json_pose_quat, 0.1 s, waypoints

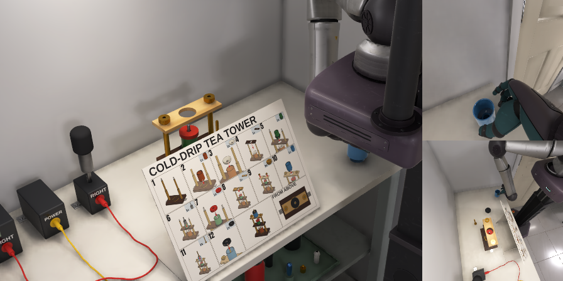R 251 -232 94, 41 -49 -77, -77 -64 0, 52, tips 15 1 125, 15 92 126, 6 44 74, -10 40 66, -22 39 59. Base. Camera -546 1045 1170, 60 -55 -59, -70 -71 -5
{"arm": {"position": [0.251, -0.232, 0.094], "rotation": [0.144, 0.850, -0.401, 0.309], "gripper": 0.052, "thumb": [0.015, 0.001, 0.125], "index": [0.015, 0.092, 0.126], "middle": [0.006, 0.044, 0.074], "ring": [-0.010, 0.040, 0.066], "little": [-0.022, 0.039, 0.059]}, "base": [0.000, 0.000, 0.000]}

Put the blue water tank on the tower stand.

{"arm": {"position": [0.261, -0.245, 0.076], "rotation": [0.142, 0.852, -0.403, 0.302], "gripper": 0.050, "thumb": [0.015, 0.003, 0.124], "index": [0.015, 0.091, 0.126], "middle": [0.007, 0.044, 0.074], "ring": [-0.010, 0.040, 0.067], "little": [-0.021, 0.039, 0.059]}, "base": [0.000, 0.000, -0.001]}
